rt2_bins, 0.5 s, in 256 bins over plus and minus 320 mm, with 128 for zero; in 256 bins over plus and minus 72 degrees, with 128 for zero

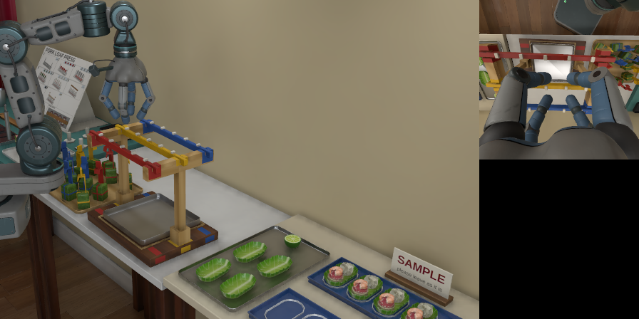R 457 -49 359, 0 0 -100, 34 94 0, 45, tips 0 -32 157, 32 0 157, 0 32 157, -31 0 157. Base. Camera 235 -1571 879, 31 87 -39, 95 -32 3

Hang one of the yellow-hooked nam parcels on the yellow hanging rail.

0 132 167 137 128 128 122 218 128 132 128 124 128 128 128 124 128 132 128 128 128 128 128
